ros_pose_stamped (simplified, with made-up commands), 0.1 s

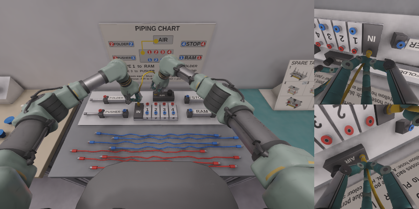R 694 6 109, 29 26 -92, 70 60 39, 1, tips 0 -7 147, 4 2 146, -10 7 148. L 607 114 111, 16 -22 -96, -56 79 -27, 0, tips 0 5 143, 8 -1 148, -6 -4 148. Base. Head 0 50. Camera 104 1 671, 64 0 -77, 0 -100 0
right_pose: {position: {x: 0.6937, y: 0.0064, z: 0.1092}, orientation: {x: 0.411, y: 0.890, z: 0.182, w: 0.080}}
right_gripper: {position: 0.0007}
right_thumb: {thumb_x: 0.0000, thumb_y: -0.0074, thumb_z: 0.1471}
right_index: {index_x: 0.0044, index_y: 0.0024, index_z: 0.1461}
right_middle: {middle_x: -0.0102, middle_y: 0.0074, middle_z: 0.1478}
left_pose: {position: {x: 0.6065, y: 0.1137, z: 0.1108}, orientation: {x: -0.300, y: 0.944, z: -0.129, w: 0.041}}
left_gripper: {position: 0.0000}
left_thumb: {thumb_x: 0.0000, thumb_y: 0.0055, thumb_z: 0.1434}
left_index: {index_x: 0.0084, index_y: -0.0014, index_z: 0.1481}
left_middle: {middle_x: -0.0062, middle_y: -0.0043, middle_z: 0.1478}
base: {forward: 0.0000, left: 0.0000, turn_left: 0.000}
head: {pan: 0.000, tilt: 0.874}

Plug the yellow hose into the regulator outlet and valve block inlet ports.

right_pose: {position: {x: 0.6946, y: 0.0055, z: 0.1122}, orientation: {x: 0.411, y: 0.889, z: 0.182, w: 0.082}}
right_gripper: {position: 0.0000}
right_thumb: {thumb_x: 0.0000, thumb_y: 0.0030, thumb_z: 0.1411}
right_index: {index_x: -0.0071, index_y: -0.0036, index_z: 0.1391}
right_middle: {middle_x: 0.0063, middle_y: -0.0036, middle_z: 0.1388}
left_pose: {position: {x: 0.6065, y: 0.1135, z: 0.1118}, orientation: {x: -0.300, y: 0.945, z: -0.127, w: 0.041}}
left_thumb: {thumb_x: 0.0000, thumb_y: 0.0036, thumb_z: 0.1430}
left_index: {index_x: -0.0076, index_y: 0.0046, index_z: 0.1391}
left_middle: {middle_x: 0.0072, middle_y: 0.0042, middle_z: 0.1393}
base: {forward: 0.0000, left: -0.0001, turn_left: 0.000}
